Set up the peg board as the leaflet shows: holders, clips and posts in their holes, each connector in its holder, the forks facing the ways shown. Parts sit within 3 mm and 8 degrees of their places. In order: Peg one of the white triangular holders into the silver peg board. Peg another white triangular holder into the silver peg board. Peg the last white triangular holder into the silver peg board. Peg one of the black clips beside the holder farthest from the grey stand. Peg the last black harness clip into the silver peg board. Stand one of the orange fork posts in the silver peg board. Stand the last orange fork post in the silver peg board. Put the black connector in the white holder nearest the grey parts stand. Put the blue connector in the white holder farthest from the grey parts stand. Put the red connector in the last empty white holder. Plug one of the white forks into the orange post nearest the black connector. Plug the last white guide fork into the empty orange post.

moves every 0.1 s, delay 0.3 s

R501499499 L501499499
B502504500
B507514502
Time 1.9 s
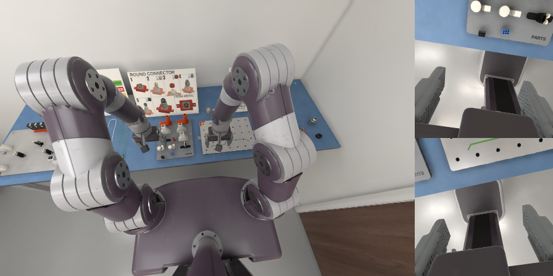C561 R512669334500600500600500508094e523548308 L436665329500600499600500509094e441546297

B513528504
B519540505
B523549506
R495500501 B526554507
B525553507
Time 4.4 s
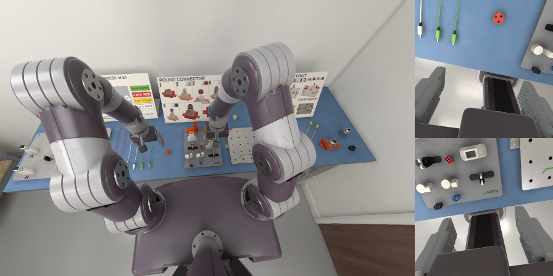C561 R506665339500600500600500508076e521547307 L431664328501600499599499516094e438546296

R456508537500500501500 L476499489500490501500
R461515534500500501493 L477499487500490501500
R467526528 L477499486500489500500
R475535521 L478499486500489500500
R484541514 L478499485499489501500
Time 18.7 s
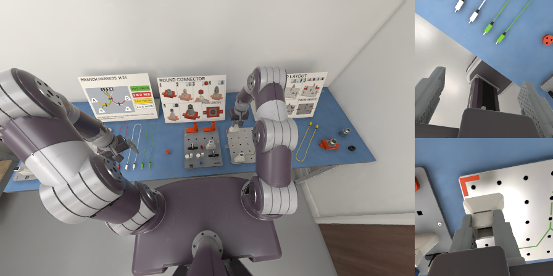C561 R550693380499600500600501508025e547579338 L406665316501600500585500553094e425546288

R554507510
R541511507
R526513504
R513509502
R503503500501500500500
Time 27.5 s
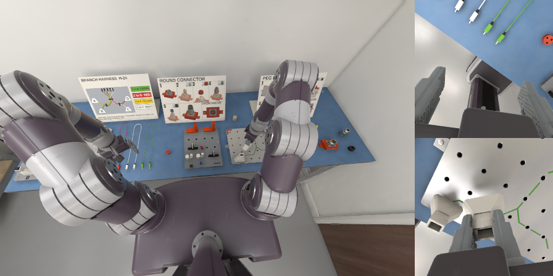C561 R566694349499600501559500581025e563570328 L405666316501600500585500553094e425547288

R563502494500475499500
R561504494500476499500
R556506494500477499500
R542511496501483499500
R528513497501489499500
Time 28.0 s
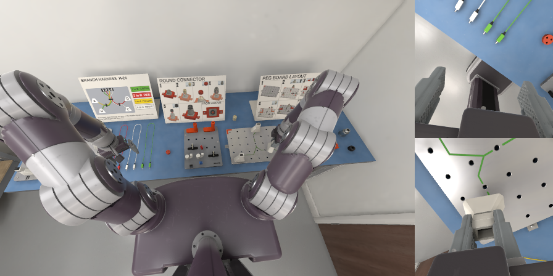C561 R601694345499600500515500599025e585575321 L405666316501600500585500553094e425547288

R514509498500494498500
hold
hold
hold
hold
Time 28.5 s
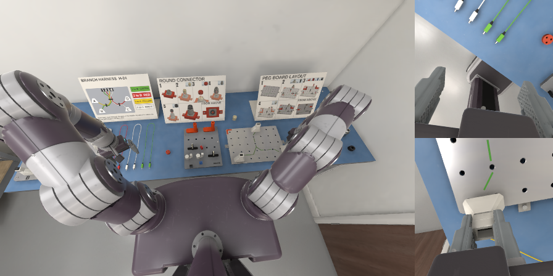C561 R617700344500600500492500600025e592582319 L405665316500600500585500553094e424547288

hold
R499499500
hold
R499499499
hold
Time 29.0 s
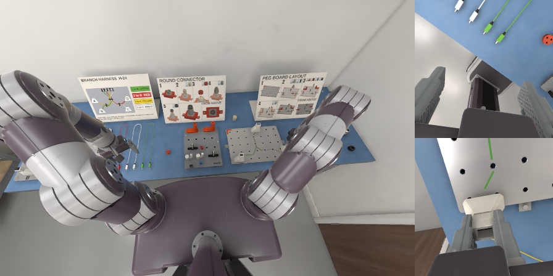C561 R617700344501600500492500600025e592582319 L405666316500600500585500553094e424547289

hold
R499505498501500501500
R499511498
R499511498
R499508499
R499507499
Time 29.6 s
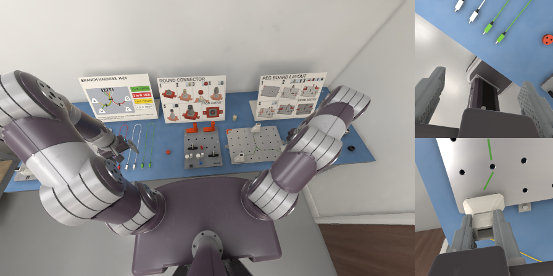C561 R617701343500600501492499600025e593584319 L405666316500600500585500553094e425547289

R499507499
R500504499
R500501499
R500501499501500500500
hold
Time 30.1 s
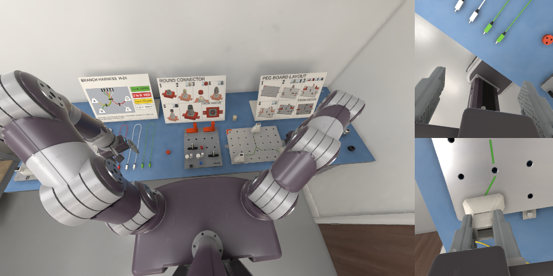C561 R616706343500600501492499600025e594587320 L405666316501600500585500553094e425547288

hold
R500501499500500500513
hold
hold
hold
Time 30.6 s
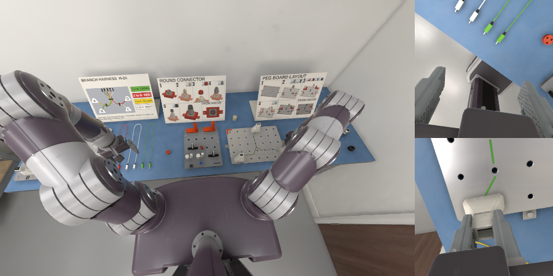C561 R617706343500600501492499600025e594587320 L405666316501600500585500553094e425547289

hold
hold
hold
hold
R499489499
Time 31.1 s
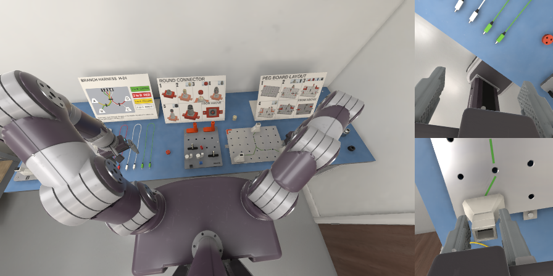C561 R616706343500600501492499600038e594587320 L405666316500600500585500553094e425547288

R498479499501501500500
R489473501500505500500
R477474503500509500497
R460480505500516500500
R445488506499522501500
R438493506499525501500
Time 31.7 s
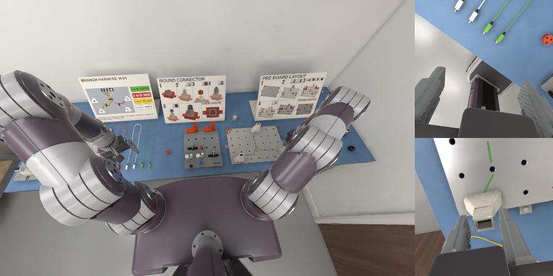C561 R613698344500600501497499600036e589578319 L405665316500600500585500553094e424547289

R437496504500526501500
R437498502500526501500
R437499500499526501497
R437499498500526501500
R437500496500526501497
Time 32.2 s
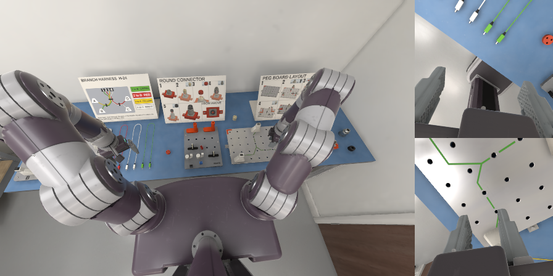C561 R585693348501600502538498593035e570570326 L405666316500600500585500553094e425547288

R438500495500526501500
R438500494500526501500
R438500492500526501500
R439501490500526501500
R442503487500524501500
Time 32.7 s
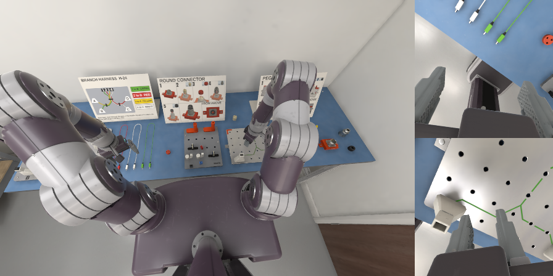C561 R552693347501600501576498565031e546568330 L405666316500600500585500553094e425547288

R445505487500523501497
R449510486500522501500
R453516486500520501500
R468520489500513501500
R483521493500507501500
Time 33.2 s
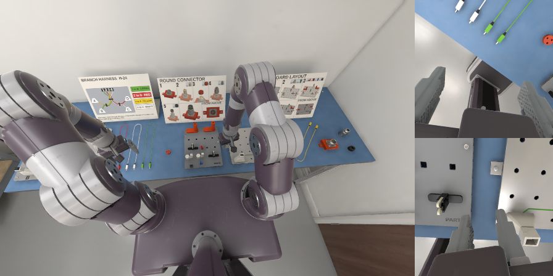C561 R521695343501600501597498525028e522570327 L406666316500600500585500553094e425547288

R494514496
Re496504508
R501500499500500501500
hold
hold
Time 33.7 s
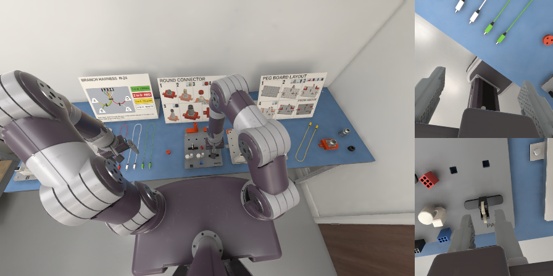C561 R509703340501600501600499508028e514577327 L406666316501600500585500553094e425547288

R501506499
R501512498
R501515499
R501516499501500501500
R501515499
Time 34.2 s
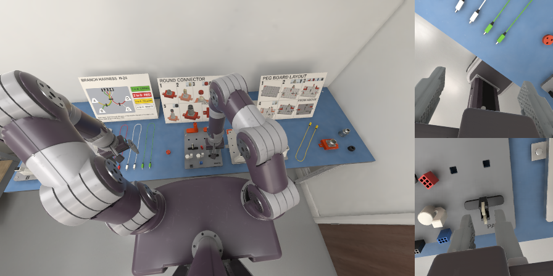C561 R509705340501600500600499508028e513580328 L406666316501600500585500553094e425547289

R501513498
R500507500
R501502499
hold
R501499499500500500472
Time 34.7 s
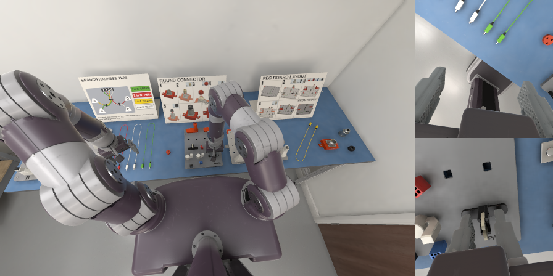C561 R509713339500600501600500508028e513587330 L406666316501600500585500553094e425547288

hold
hold
R501500499
hold
hold
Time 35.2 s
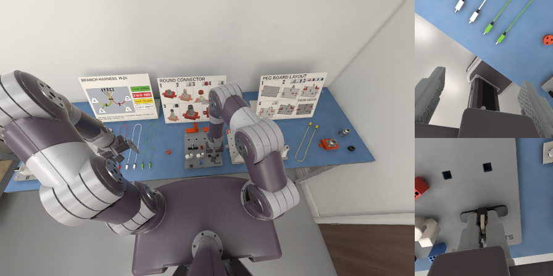C561 R509713340500600501600500508012e513587329 L406666316501600500585500553094e425547288

R501489499
R504479500
R519475504
R537477509
R551485512
R558490515
R562494515
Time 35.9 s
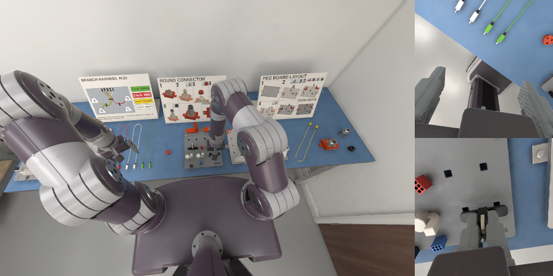C561 R514705341500600501600500508012e520578330 L406666316501600500585500553094e426547289

R563496514
R563497512
R563497511
R562498509
R562499507
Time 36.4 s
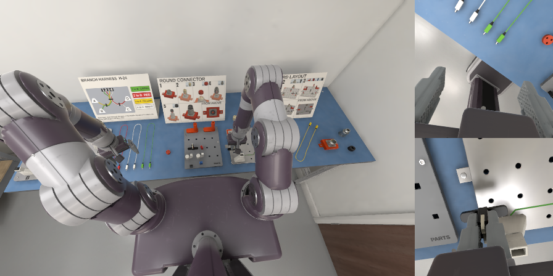C561 R545702346500600501600500508012e547575336 L405666316501600500585500553094e425547288

R562500505
R560502501
R556504498
R552507497
R539511498
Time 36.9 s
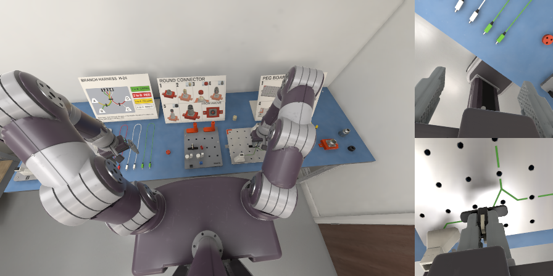C561 R577702349499600501600501508012e572577332 L405666316501600500585500553094e425547288

R525513498
R512509498
hold
hold
hold
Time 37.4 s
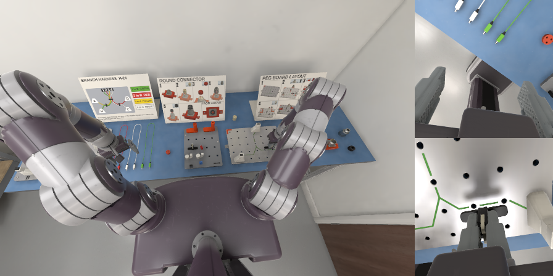C561 R597707348500600501600500508012e583584329 L405665316501600500585500553094e424547288

R500504499
R500509499
R500511500
R500509499500500499500
R500507499
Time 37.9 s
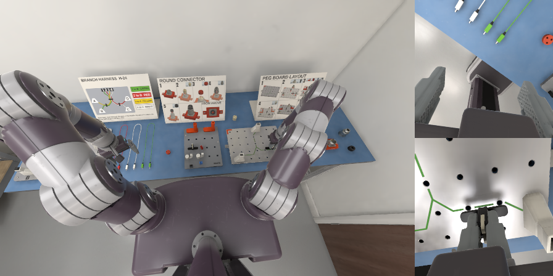C561 R598709348500600501600500508012e584586329 L405666316501600500585500553094e425547288

R500507499
R500505499
hold
hold
hold
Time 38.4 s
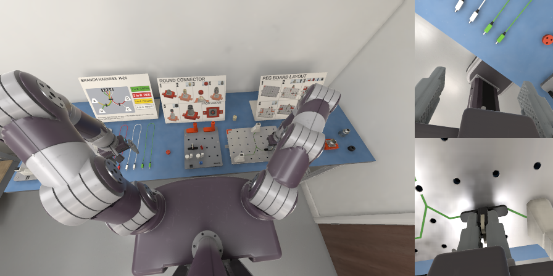C561 R598713348501600501600499508012e584590330 L405666316501600500585500553094e425547288

R500501499500500500512
hold
hold
hold
hold
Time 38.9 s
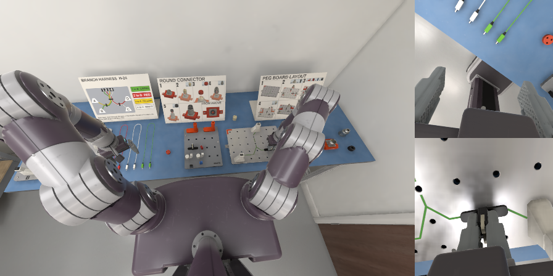C561 R598714348501600500600499508024e584590330 L405666316501600500585500553094e425547289

hold
hold
R500489499
R499478499
R498471499
R492469499
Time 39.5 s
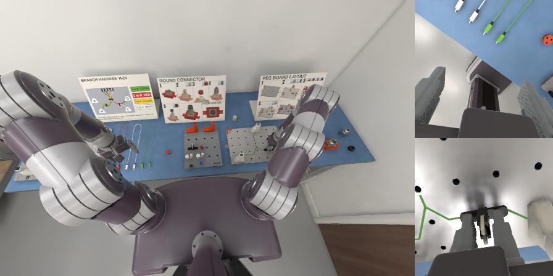C561 R597712348501600501600499508024e584589330 L405666316500600500585500553094e425547288

R474472500
R455479500
R443488500
R437495500
R435499500
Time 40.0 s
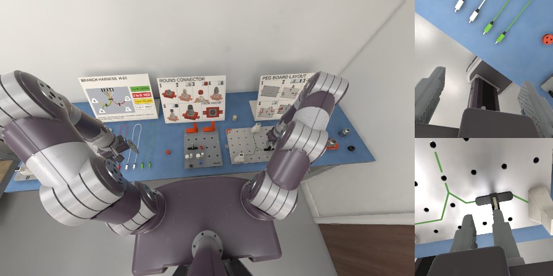C561 R587699349501600501600499508024e575575329 L405665316500600500585500553094e424547289

R435500499
R435500499
R437500499500500501503
R436500499
R436500499
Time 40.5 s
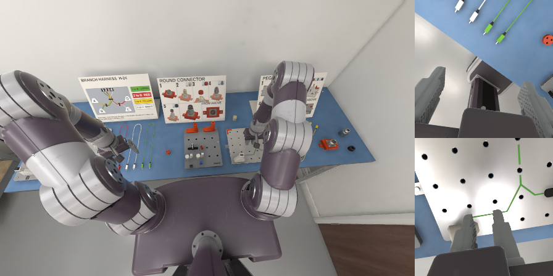C561 R554697350502600501600498508024e551572334 L405666316500600500585500553094e425547288

R435501499
R436501499
R436500500
R437500500
R438501500
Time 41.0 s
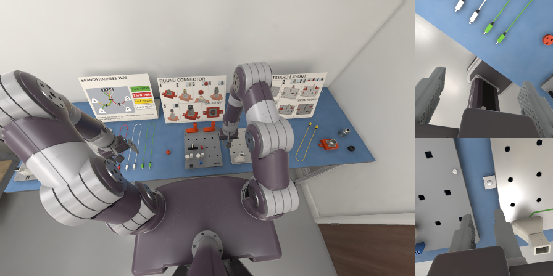C561 R521697351502600501600498508027e524573332 L406666316500600500585500553094e425547288

R440503500
R443505500
R449507499
R461511500
R475514499
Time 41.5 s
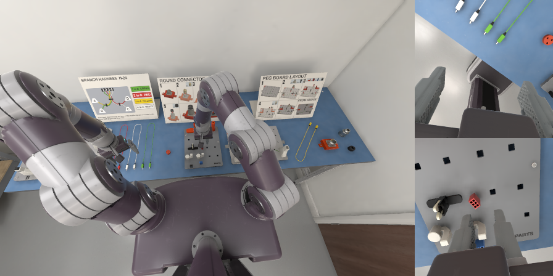C561 R489699352502600501600498508027e503578326 L406666316501600500585500553094e425547288

R489509499
R497503499
hold
hold
hold
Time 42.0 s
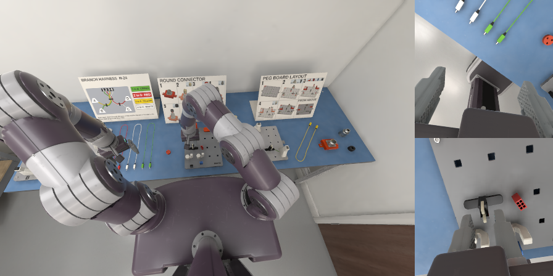C561 R477703352501600501600499508027e497585325 L406666316501600500585500553094e426547288

hold
R501500500
hold
hold
R502499499
hold
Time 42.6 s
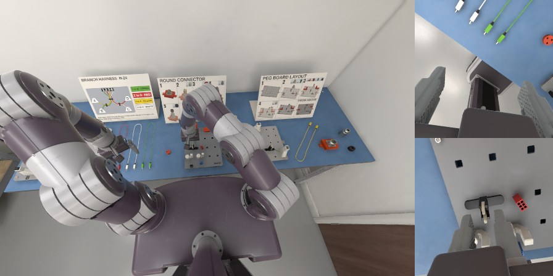C561 R477703352501600501600499508027e497585325 L406666316501600500585500553094e425547288

hold
R501505499
R501512499
R501516499500501501500
R501516499
R501515499
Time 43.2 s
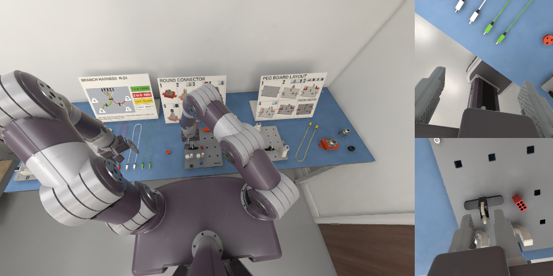C561 R477705352501600501600499508027e496587325 L406666316501600500585500553094e425547288

R501512499
R501507499
R501502499
hold
R501499499500500500473
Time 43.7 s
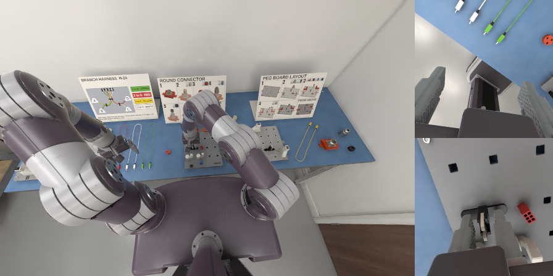C561 R477713352500600500600500507027e495593327 L406666316501600500585500553094e425547288

hold
hold
hold
hold
hold
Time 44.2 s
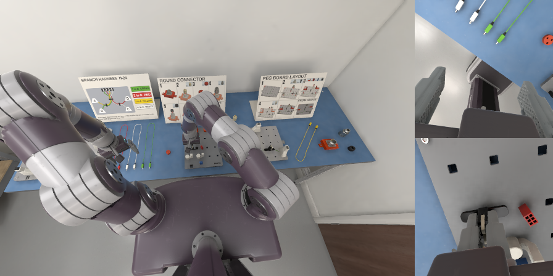C561 R477713352500600500600500507012e495593327 L406666316501600500585500553094e426547288

R501489499
R502476499501499500500
R507463500500497500500
R515457501500494500500
R532462504500486500500
R549473507499478499500
R560486508499474499500
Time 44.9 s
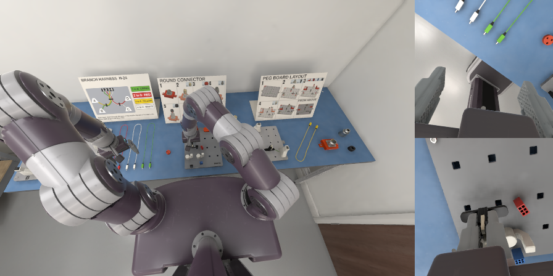C561 R479702353499600501600500510012e499581325 L406666316501600500585500553094e426547288

R564495509500473499500
R563499509500472499500
R563500508500472499500
R564499508500472499500
R564499508501472499500
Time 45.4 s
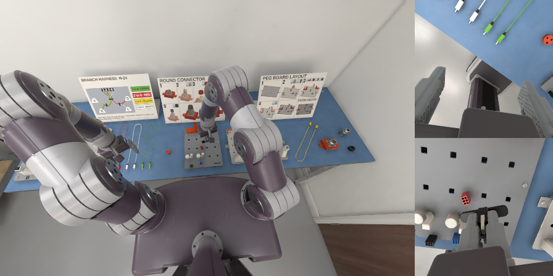C561 R505693356499600501587501549012e518571330 L406666316501600500585500553094e425547288

R564500508501472499500
R563500509500472498500
R562501509500472498500
R561503509501473499500
R559507508501474499500
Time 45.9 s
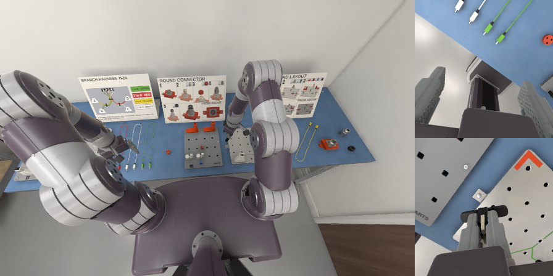C561 R538693361499600501552500586012e542571334 L406666316501600500585500553094e425547288

R556510507500475499500
R550518506500478499500
R541524506501482499500
R526527504501488499500
R512524501
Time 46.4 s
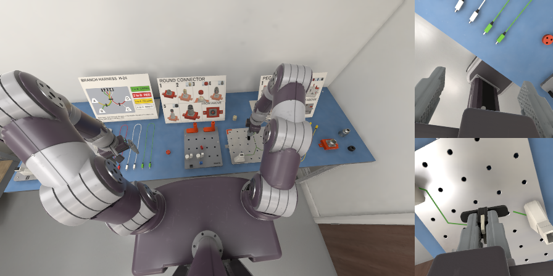C561 R569696365499600500507500600012e562578335 L405666316501600500585500553094e425547288

R503515499501498499500
hold
hold
hold
hold
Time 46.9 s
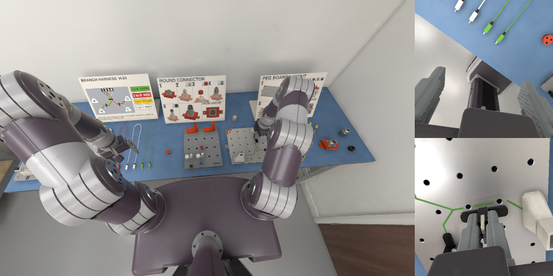C561 R578708366500600500492500600012e567587336 L405666316501600500585500553094e425547288

hold
R500499500
hold
hold
hold
R499504499
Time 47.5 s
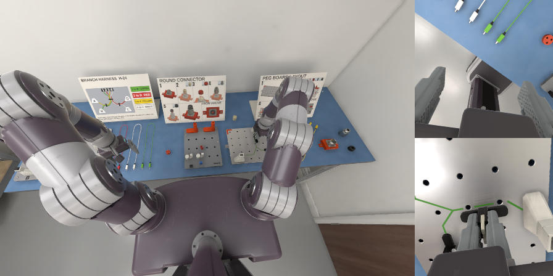C561 R578707366500600501492499600012e567587337 L405666316501600500585500553094e425547288

R498509499
R499511499500501499500
R500509499
R500508499500500500500
R500507499
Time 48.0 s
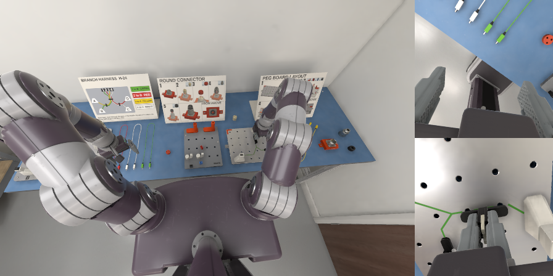C561 R577711366501600500493500600012e567590338 L405666316501600500585500553094e425547288

R500504499
hold
hold
R500502499500500500512
hold
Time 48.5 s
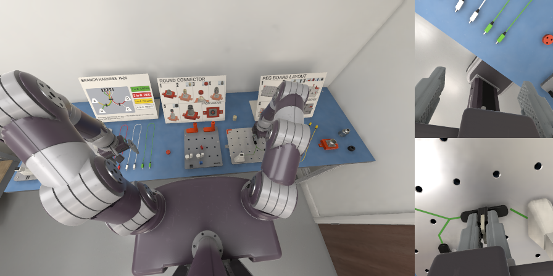C561 R578713366501600500493500600012e567593339 L406666316501600500585500553094e425547289

hold
hold
hold
hold
hold
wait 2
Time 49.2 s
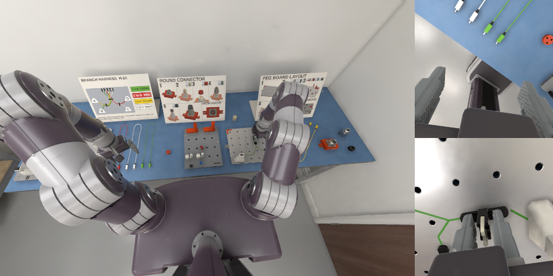C561 R577714366501600500493500600024e567593338 L405666316501600500585500553094e425547288

hold
R500498499
hold
hold
hold
R500489499
